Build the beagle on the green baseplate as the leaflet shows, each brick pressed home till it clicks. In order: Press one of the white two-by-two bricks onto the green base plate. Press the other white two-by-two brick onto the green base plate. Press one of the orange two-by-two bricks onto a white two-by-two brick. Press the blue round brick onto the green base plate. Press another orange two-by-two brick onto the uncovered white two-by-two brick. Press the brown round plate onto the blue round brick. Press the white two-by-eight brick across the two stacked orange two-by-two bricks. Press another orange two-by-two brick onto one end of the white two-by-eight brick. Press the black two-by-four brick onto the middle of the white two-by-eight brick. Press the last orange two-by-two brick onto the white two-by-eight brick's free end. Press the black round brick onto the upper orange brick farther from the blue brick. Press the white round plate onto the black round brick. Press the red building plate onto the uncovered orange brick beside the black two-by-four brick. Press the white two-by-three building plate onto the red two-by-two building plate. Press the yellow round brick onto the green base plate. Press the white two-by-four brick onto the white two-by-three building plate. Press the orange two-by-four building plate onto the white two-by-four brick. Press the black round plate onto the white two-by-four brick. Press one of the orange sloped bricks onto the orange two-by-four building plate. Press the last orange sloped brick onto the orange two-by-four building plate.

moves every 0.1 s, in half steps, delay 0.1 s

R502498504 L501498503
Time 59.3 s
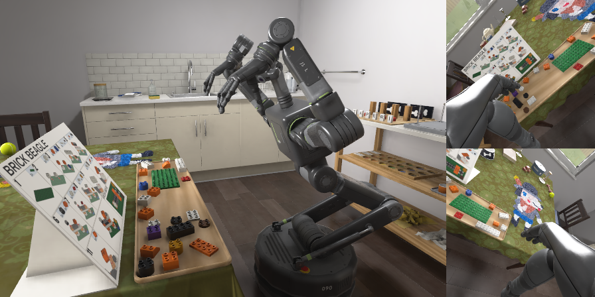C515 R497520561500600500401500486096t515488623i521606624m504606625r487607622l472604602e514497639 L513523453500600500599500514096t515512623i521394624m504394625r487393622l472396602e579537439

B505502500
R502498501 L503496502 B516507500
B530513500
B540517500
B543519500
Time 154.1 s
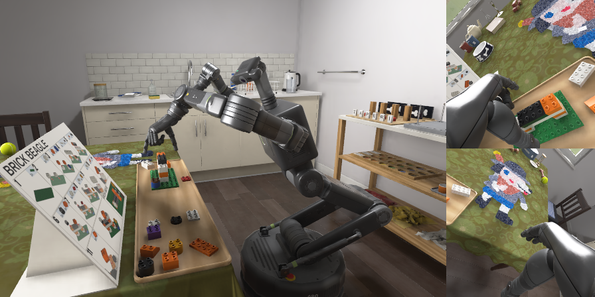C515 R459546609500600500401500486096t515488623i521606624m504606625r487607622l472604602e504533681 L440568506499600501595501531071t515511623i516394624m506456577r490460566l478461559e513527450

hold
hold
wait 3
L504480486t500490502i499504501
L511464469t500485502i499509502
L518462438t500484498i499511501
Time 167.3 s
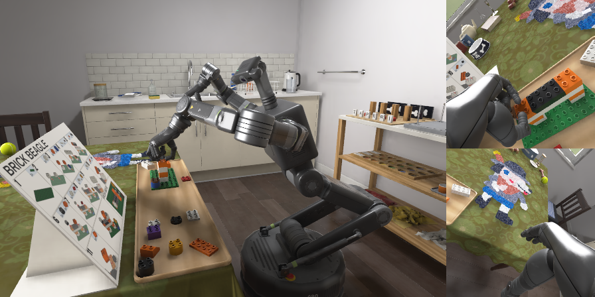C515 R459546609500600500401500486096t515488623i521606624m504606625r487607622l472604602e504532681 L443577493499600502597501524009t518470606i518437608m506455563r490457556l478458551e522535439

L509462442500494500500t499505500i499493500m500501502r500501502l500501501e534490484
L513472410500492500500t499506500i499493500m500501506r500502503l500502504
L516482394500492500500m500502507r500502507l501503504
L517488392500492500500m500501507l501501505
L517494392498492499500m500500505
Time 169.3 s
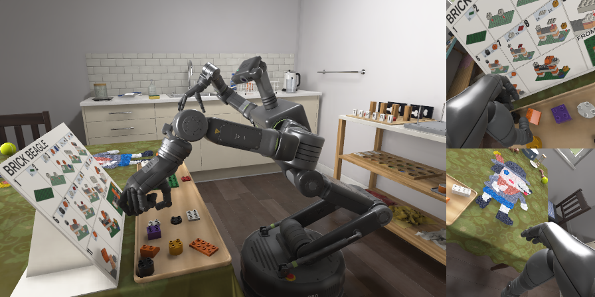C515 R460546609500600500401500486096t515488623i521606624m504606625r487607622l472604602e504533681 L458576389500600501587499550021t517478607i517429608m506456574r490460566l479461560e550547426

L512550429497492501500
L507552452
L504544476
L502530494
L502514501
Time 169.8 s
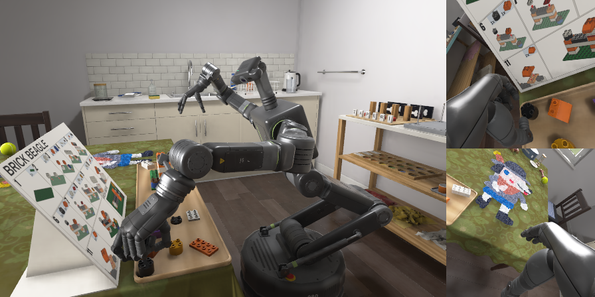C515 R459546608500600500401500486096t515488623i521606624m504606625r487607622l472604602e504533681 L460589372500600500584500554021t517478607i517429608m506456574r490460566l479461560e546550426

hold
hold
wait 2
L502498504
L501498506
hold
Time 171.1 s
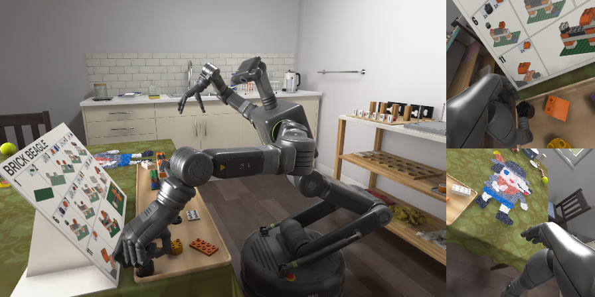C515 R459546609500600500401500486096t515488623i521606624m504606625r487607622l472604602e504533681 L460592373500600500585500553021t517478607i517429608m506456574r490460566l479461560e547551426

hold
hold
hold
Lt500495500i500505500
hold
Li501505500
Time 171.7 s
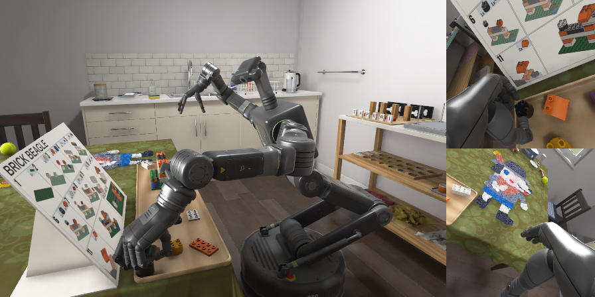C515 R459546609500600500401500486096t515488623i521606624m504606625r487607622l472604602e504533681 L460593373500600500585500552018t517476607i517431608m506456574r490460566l479461560e547551426

Lt501498500i501505500
Lt501498500i501505500
Li500505500
Lt500497500i500505500
Lt500496500i501505500
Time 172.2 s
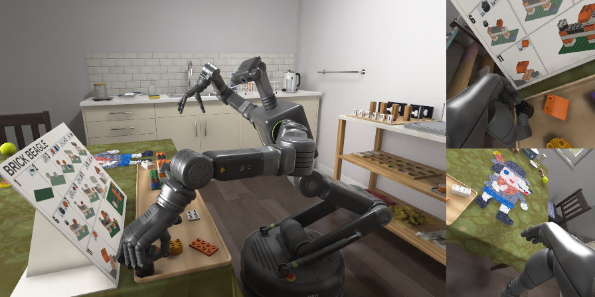C515 R459546609500600500401500486096t515488623i521606624m504606625r487607622l472604602e504533681 L460593373500600500585500552010t518472607i518438608m506456574r490460566l479461560e547551426

Lt500496500i501506500
Lt500498498i501503498
Lt500494496i501507495m500500498r500499498l500500498
Lt501490494i502510493m500500497r500500497
L502484504m500500497l500500497
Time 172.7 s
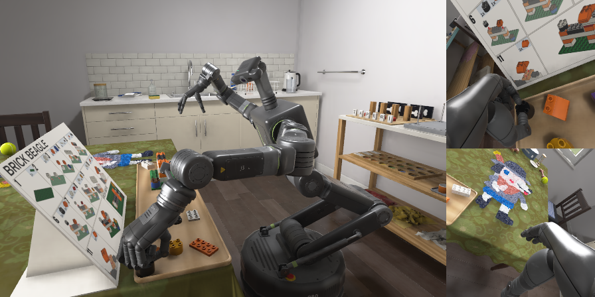C515 R459546609500600500401500486096t515488623i521606624m504606625r487607622l472604602e504533681 L460593373500600500585500552008t518470607i518439609m506456573r490460565l479460559e547551426

L501460506t501493496i502510495m500500497r500500497
L499434521500502500500t500493496m500500497r500500497l501500498
L494418546m500500497r500500497l501499498
L489420572500504500500m500500497r500500497l501499498
L487432590500504500500t500492496m500500497l500500498e516482498
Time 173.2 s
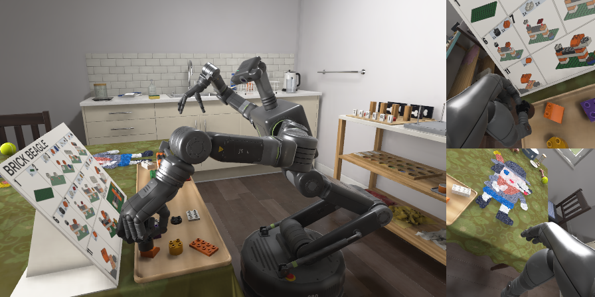C515 R459546609500600500401500486096t515488623i521606624m504606625r487607622l472604602e504533681 L459580379500600500586500551008t518470607i519439609m506456568r490460561l479460555e547548426

L486448598500506500500t500491495i502511493m500500497r500499497l500500498e512486500
L487460606500506500500m500500497l500500498e506490502
L484470609501506498500l500499498e498490503
L483472611501506498500m500499498r499499499e493490503
L483474611500506500500e490486505
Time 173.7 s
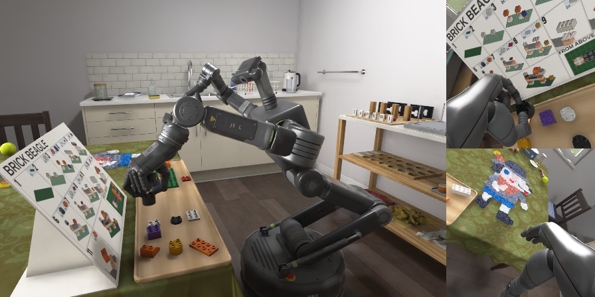C515 R459547609500600500401500486096t515488623i521606624m504606625r487607622l472604602e504533681 L455568406500600500588500547008t518470607i519439609m506456564r491459557l479459552e551545426

L486480610500506500500
L485484612503506499500r500499499l500499499
L482486612503506499500
L483488611500506500500
L483490611500506500500e464476515
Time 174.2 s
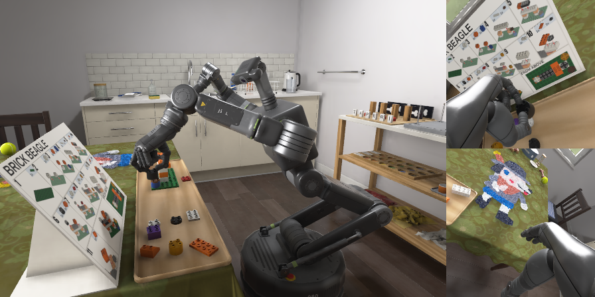C515 R459546609500600500401500486096t515488623i521606624m504606625r487607622l472604602e504533681 L450564435500600500591500542008t518470607i519439609m506455563r490458556l478458551e546542428

L483490611500506500500e462470518
L484490613500506500500e454470523
L485494612500506500500e449472527
L484496613502506501500
L483494611502506501500
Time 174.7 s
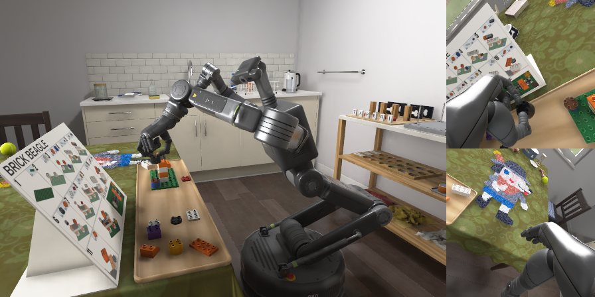C515 R459547609500600500401500486096t515488623i521606624m504606625r487607622l472604602e504533681 L445563464500600499593500537008t518470607i519439609m506455563r490458556l478458551e535535433

L485496612501506498500
L483498611501506498500e439472546
L483500611500506500500e439470554
L485502612500506500500t500493496i501510495r500499500e441476555
L484506609502506501500t500496497i500507496e440482559
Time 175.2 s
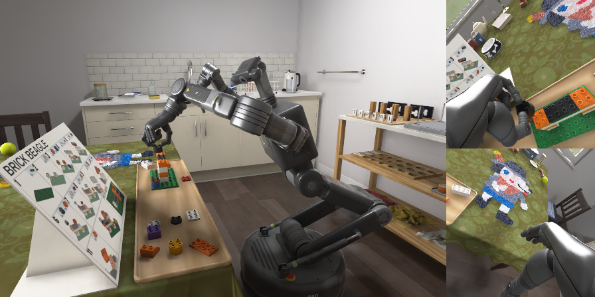C515 R459547609500600500401500486096t515488623i521606624m504606625r487607622l472604602e504533681 L440563494500600499595500532008t518470607i519439609m506455563r490458556l478458551e520527444

L485512600502506501500t500497498i500506497e446486558
L488520585e452494552
L493524559500504500500e462502540
L497526531e479510518
L500522507e492508505
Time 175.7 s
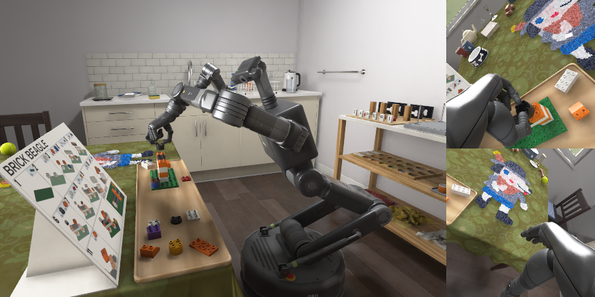C515 R459546609500600500401500486096t515488623i521606624m504606625r487607622l472604602e505532681 L437568517501600500596499528008t519470607i518439609m506455563r490457556l478458551e507524458

L501510498e496504502
Le500500500
hold
hold
hold
hold
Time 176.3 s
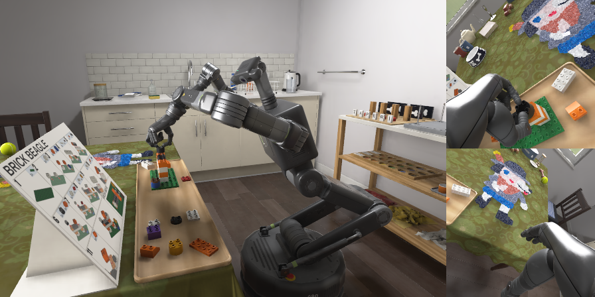C515 R459547609500600500401500486096t515488623i521606624m504606625r487607622l472604602e504533681 L437570517500600500596500528008t519470607i518439609m506455563r490457556l478458551e506525458

L502500497
hold
hold
hold
L500496496504508500500
L502496494509514501500
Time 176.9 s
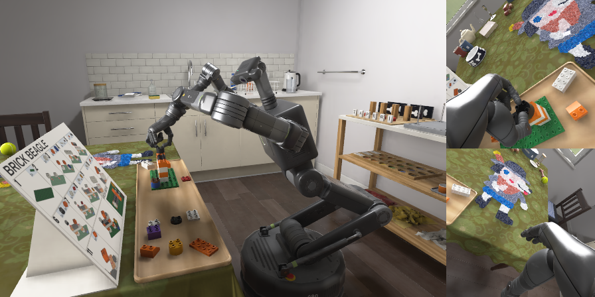C515 R459547609500600500401500486096t515488623i521606624m504606625r487607622l472604602e504533681 L437571517500600500596500527008t519470607i518439609m506455563r490457556l478458551e506525458

L502498494507512500500
L502500497
L501502498
L502504497
L504502498t498497497
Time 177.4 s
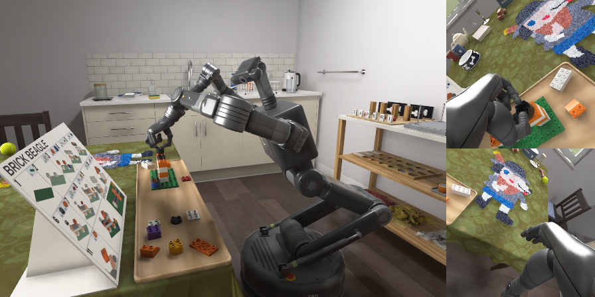C515 R459547609500600500401500486096t515488623i521606624m504606625r487607622l472604602e504533681 L436571516501600504598499521008t519470607i518439609m506455563r490457556l478458551e508527455

L504500500
L503500502
L502500504
L499500502t499496497i501507496
L498502499t499495497i502508496
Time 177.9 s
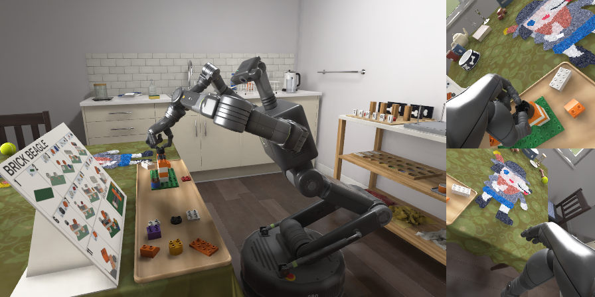C515 R459547609500600500401500486096t515488623i521606624m504606625r487607622l472604602e504533681 L437571516501600504598499521008t518470607i518439609m506455563r490457556l478458551e508528455

L499504497t499494496i502509495
L502508497t499493496i502510495
Lt499492495i502511494
hold
hold
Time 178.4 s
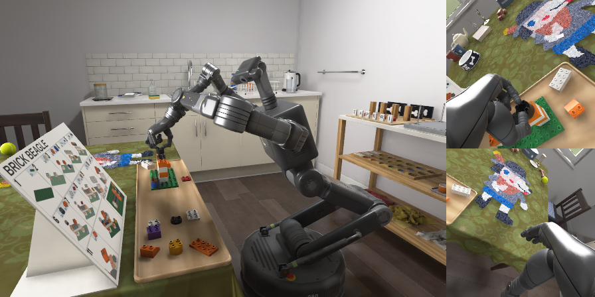C515 R460547609500600500401500486096t515488623i521606624m504606625r487607622l472604602e504533681 L436572516500600504598499521008t519470607i518438608m506455563r490457556l478458551e508528455

L502514497t499492496
L504520498
L504524498
L502526497
L502526497
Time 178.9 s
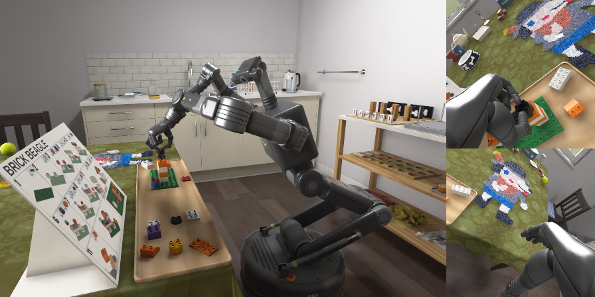C515 R460546609500600500401500486096t515488623i521606624m504606625r487607622l472604602e504533681 L437573516499600504598500521008t519470606i518438607m506455563r490457556l478458551e507529454

L500524496
L500514496
L500506496
L502504497
L502504497
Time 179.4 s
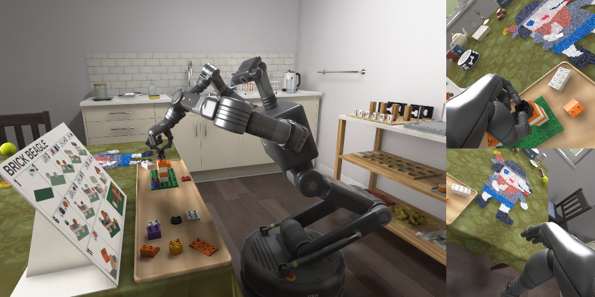C515 R459547609500600500401500486096t515488623i521606624m504606625r487607622l472604602e504533681 L436572516500600504598499521008t519470606i518438607m506455563r490457556l478458551e507529454

hold
hold
L504502498t500493497i502509497
L502498497t500498499i501503499
Lt500501500i500499500
L502496497t499502500
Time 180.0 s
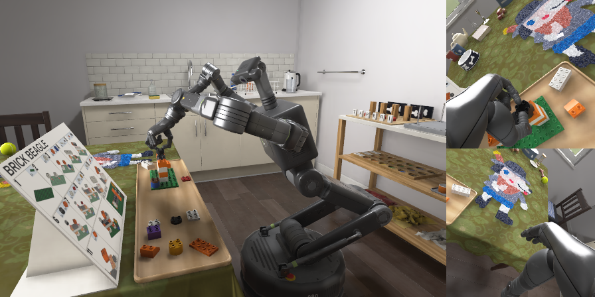C515 R459547609500600500401500486096t515488623i521606624m504606625r487607622l472604602e504533681 L436572516500600504598499521008t519470607i518439608m506455563r490457556l478458551e507529454

L505478492500502500500t499503500i499497500
L506460480500504500500t499503500i499497500
L510458447500512500500t499505500i499493500m500500502r500501501l500501501e536496466
L515470417500520500500t499509500i499489499m500501506r500500503l500500503e552512445
L517484399500522500500t499508500i499490500m500502507r500501504l500501504e561528435
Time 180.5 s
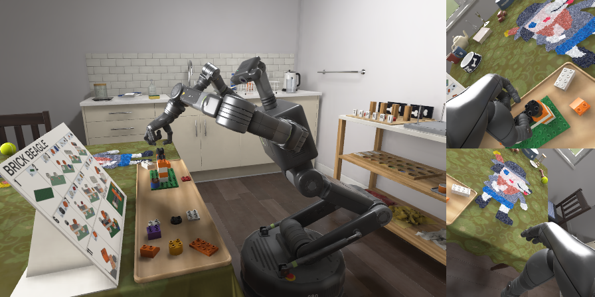C515 R459546609500600500401500486096t515488623i521606624m504606625r487607622l472604602e504533681 L437566511501600504599499517014t518474607i517434608m506455563r490457556l478458551e511527451

L518490395499524502500t499505500m500501507r500503504l501503504e562530440
L520496396499524502500m500500505r500502506l501502505
L520500396498524499500m500499504
L518502395498524499500
L517504397499524502500r500500502l500500502
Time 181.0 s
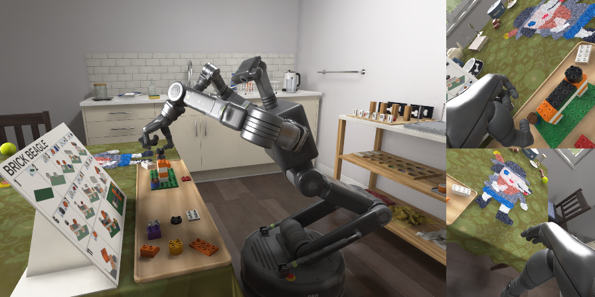C515 R460546609500600500401500486096t515488623i521606624m504606625r487607622l472604602e505532681 L442564483501600503600499495026t517482607i516424608m506456573r490460564l479461558e528536436

L518506398499524502500m500500501
L520508396497526501500e541522477
L518512398497526501500e534518484
L518514398497524501500e526520489
L518522398498524499500e520520491
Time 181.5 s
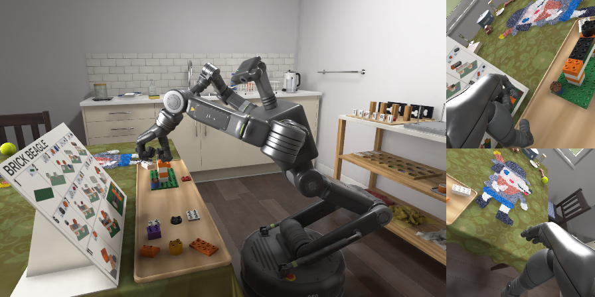C515 R460546609500600500401500486096t515488623i521606624m504606625r487607622l472604602e504533681 L446566456501600501596500473027t517482607i516424608m506456574r490460566l479461560e540543429

L519526400499524502500e512516493
L518534402499524502500
L515542410497522501500
L514554419497520501500
L514566430499516502500
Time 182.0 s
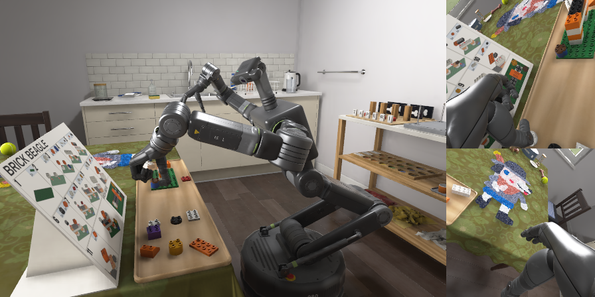C515 R460546609500600500401500486096t515488623i521606624m504606625r487607622l472604602e504533681 L451575429500600501588500453027t517482607i516424608m506456574r490460566l479461560e543548427

L510570452499512502500
L507564471
L503548488498504499500
L502532497
L501516503
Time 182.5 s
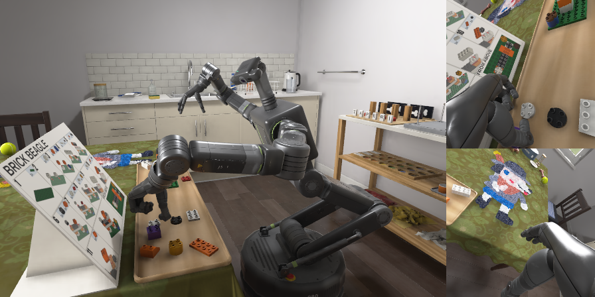C515 R459546608500600500401500486096t515488623i521606624m504606625r487607622l472604602e504533681 L453592417500600500584500445027t517482607i516424608m506456574r490460566l479461560e543554427

hold
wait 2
L501496503
hold
L501494506
L500494507
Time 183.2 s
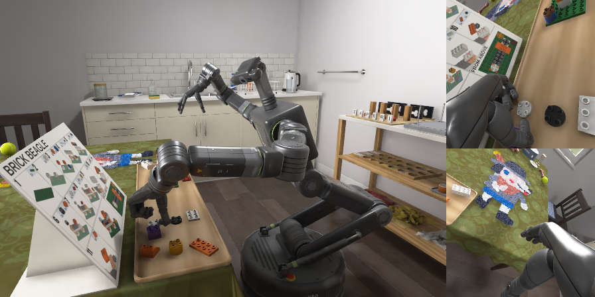C515 R459546609500600500401500486096t515488623i521606624m504606625r487607622l472604602e504533681 L453594417501600500583500445027t517482607i516424608m506456574r490460566l479461560e543554427

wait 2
L502498501
hold
L502504501
L500512500e499498502
L500514500
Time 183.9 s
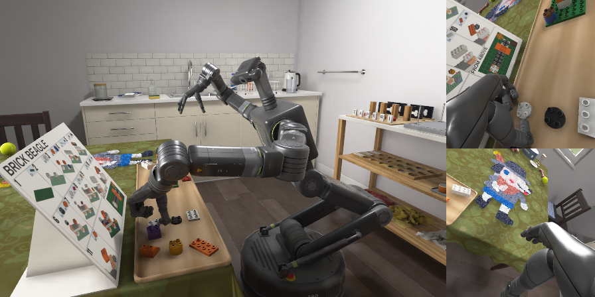C515 R459546609500600500401500486096t515488623i521606624m504606625r487607622l472604602e504533681 L453595418500600500583500445027t517482607i516424608m506456574r490460566l479461560e543555427

L502510501
L503508502
hold
hold
L502496501
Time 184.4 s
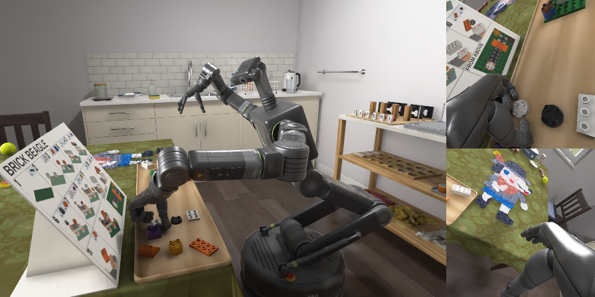C515 R459546609500600500401500486096t515488623i521606624m504606625r487607622l472604602e504533681 L453598417501600500583500445027t517482607i516424608m506456574r490460566l479461560e543555427

hold
hold
L502496501
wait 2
Lt500498500i500502500
Lt500495500i500505500
hold
Li501505500
Li501505500
Li500505500
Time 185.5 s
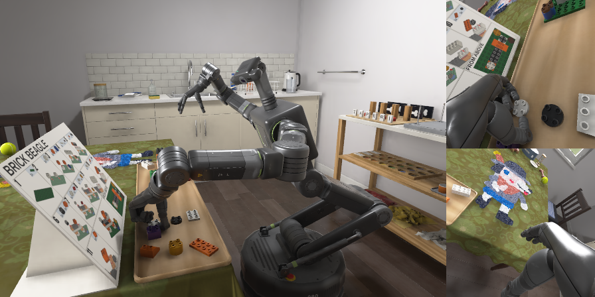C515 R459546609500600500401500486096t515488623i521606624m504606625r487607622l472604602e504533681 L453598417500600500583500445019t517477607i517430608m506456574r490460566l479461560e543555427

Lt500497500i500505500
Lt500500499i500501499
Lt501496498i501504498m500500498r500500499l500500499
L502498501t501493497i502507496m500500497r500500497l501500497
L502496501t501490497i502509496m500500497
L502478501t500492497m500500497r500500497
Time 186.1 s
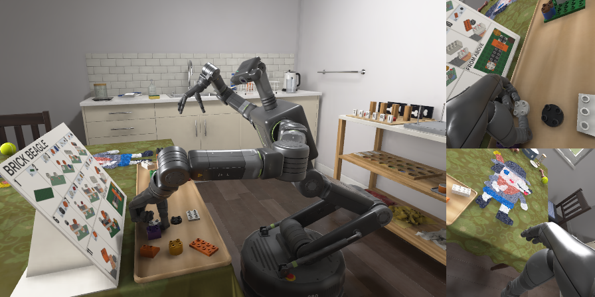C515 R459546609500600500401500486096t515488623i521606624m504606625r487607622l472604602e504533681 L453598417500600500583500445016t517475606i518434607m506456573r490460565l479461559e543555427

L502454504t500490497i501511497m500500497r500500497l501500498
L499426516499502502500t501491497m500500497l500500498
L496406533t501494499i500506499m500500497r500500497l500500498
L493408555500504500500t500505503i499497504m500500503r500500502l500500502
L493428562t500501503i500501504m500500506r500500506l500500505e487472506
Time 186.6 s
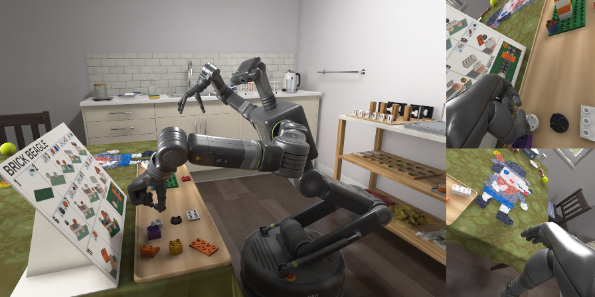C515 R460546608500600500401500486096t515488623i521606624m504606625r487607622l472604602e504533681 L452584420500600500583500444000t518465603i519445604m506456568r490460560l479461555e542551427

L495460542t500500502
Li500504501
Lt500496500i500505500
Lt500496500
Lt500496500
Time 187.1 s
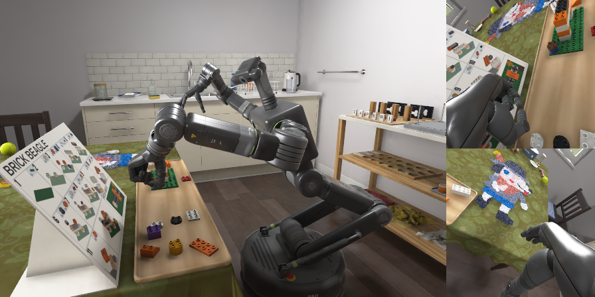C515 R459547609500600500401500486096t515488623i521606624m504606625r487607622l472604602e504533681 L451575429500600500582500443000t518465606i519446608m506456574r491460566l479461560e541548428

L502494501t500501500i500494499
L503484499500494500500t500508501i499488499
L503476495500488500500t499513501i498483499
L507478490500478500500t499512500i498485500
L509488487500470500500t499509500
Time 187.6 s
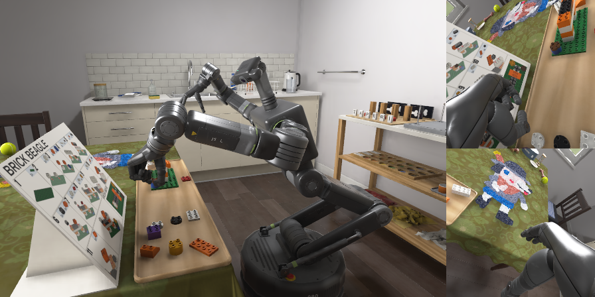C515 R459546609500600500401500486096t515488623i521606624m504606625r487607622l472604602e504533681 L451572428500600500585500447007t518469607i518437607m506456574r491460566l479461560e541547428

L508494484500466500500
L507498481500464500500t500502500
L506502483499464502500
L509504482499464502500
L509508482500464500500
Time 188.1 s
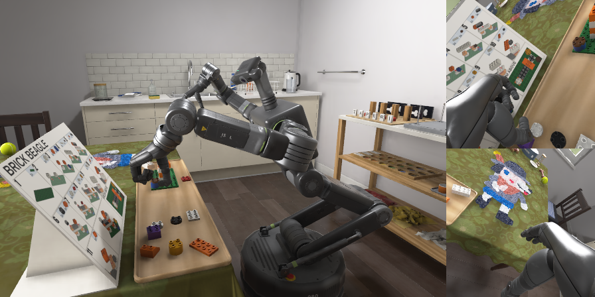C515 R459546609500600500401500486096t515488623i521606624m504606625r487607622l472604602e504533681 L452572423500600500597500474021t517478607i517428607m506456574r491460566l479461560e547548426

L509512482500464500500
L508518484500464500500
L508526484500464500500
L506540483500466500500
L506554483498468499500
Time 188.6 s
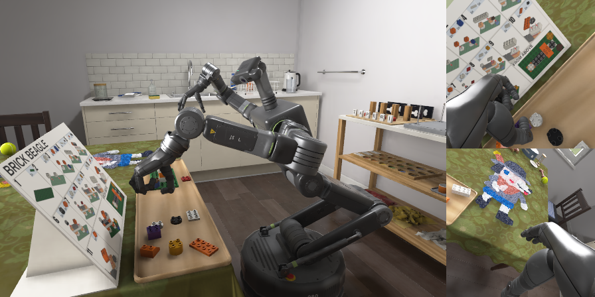C515 R459546609500600500401500486096t515488623i521606624m504606625r487607622l472604602e504533681 L454576418500600501600500508021t517478607i517428607m506456574r491460566l479461560e553550425

L508562488498474499500
L505562496500484500500
L504550498
L502534501e501500498
L502514501499500502500
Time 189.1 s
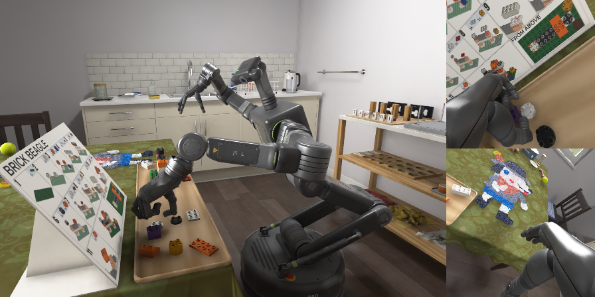C515 R459546609500600500401500486096t515488623i521606624m504606625r487607622l472604602e504533681 L455592415500600500596499527021t517478607i517428607m506456574r491460566l479461560e557554424

hold
hold
L502500501
L501506503
L501506503
